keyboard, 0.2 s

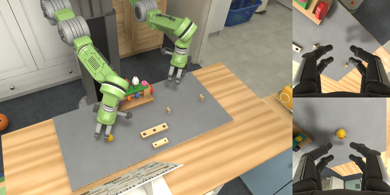R -158 774 516, -27 96 2, -5 1 -100, 44, tips 18 -30 147, 18 30 147, -18 29 146, -18 -29 146. L 160 740 785, 0 100 0, 45 0 89, 43, tips 18 29 147, 18 -30 147, -18 -29 147, -18 30 147. Base. Camera 869, 2 75 66, 100 -2 0

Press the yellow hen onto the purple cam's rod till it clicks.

R> f12 s1 x1 L> x1
